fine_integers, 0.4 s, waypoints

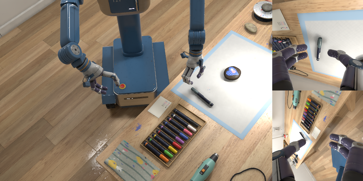R 728 -65 982, 21 58 -79, -10 -79 -60, 60, tips 0 -39 137, 12 38 139, -12 38 139. L 615 321 825, 34 -2 -94, -60 77 -23, 49, tips 0 33 131, 12 -33 133, -12 -33 133. Camera 1429 87 1984, -56 -4 -83, 5 100 -8
72840,-6540,98237,-24857,2182,-2227,6046,0,-3929,13744,1151,3831,13865,-1151,3822,13854,61492,32120,82507,-9531,26469,-1941,4939,0,3349,13140,1152,-3299,13296,-1151,-3301,13294

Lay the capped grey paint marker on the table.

72870,-6526,98224,-24869,2262,-2212,6116,0,-3914,13742,1151,3821,13874,-1151,3812,13863,58698,31553,84576,-9133,24986,-1510,5877,0,3796,13640,1152,-3732,13831,-1151,-3733,13830
